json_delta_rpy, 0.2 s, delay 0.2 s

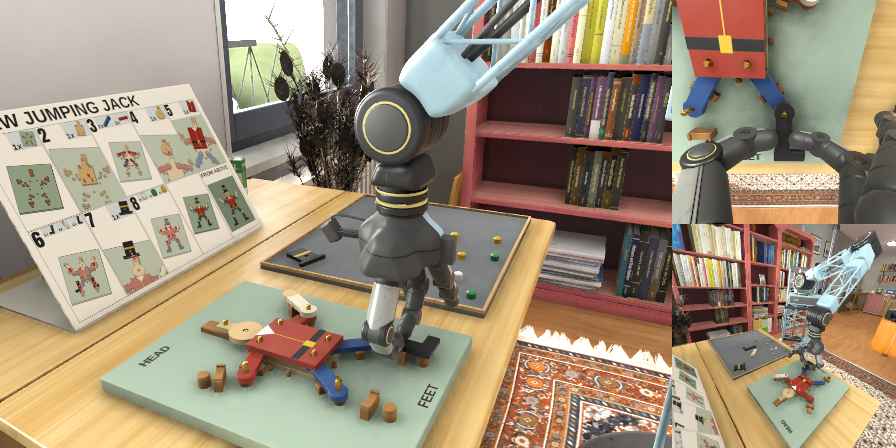R 698 40 44, -2 -1 -100, -70 -71 2, 12, tips 0 -20 158, 30 116 163, 0 16 160, -30 119 162. Base. Camera 931 579 421, -25 -90 -35, -96 28 -1

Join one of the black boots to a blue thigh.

{"arm": {"grip": 0.12, "thumb": {"thumb_x": 0.0, "thumb_y": -2.8, "thumb_z": -0.1}, "index": {"index_x": 0.0, "index_y": 0.9, "index_z": -0.9}, "middle": {"middle_x": 0.0, "middle_y": 3.0, "middle_z": 0.0}, "ring": {"ring_x": 0.0, "ring_y": 0.3, "ring_z": -1.2}}}
